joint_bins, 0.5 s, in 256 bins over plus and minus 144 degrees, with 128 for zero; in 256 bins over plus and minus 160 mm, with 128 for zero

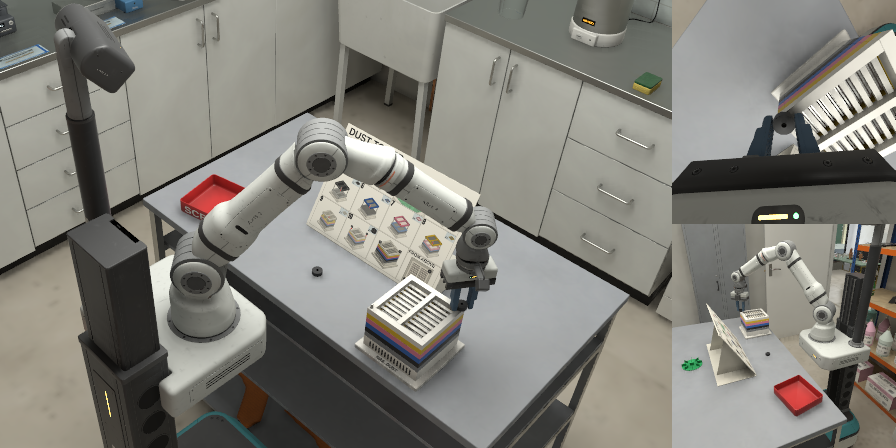R joints 47 33 91 0 56 77, 456 -421 1001, 0 0 -100, -83 56 0, 26. Torso joints 512. Base. Camera -685 -1038 2283, 57 50 -65, 70 -72 6

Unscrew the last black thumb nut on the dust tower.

128 128 128 128 128 71 38 128 128 128 128
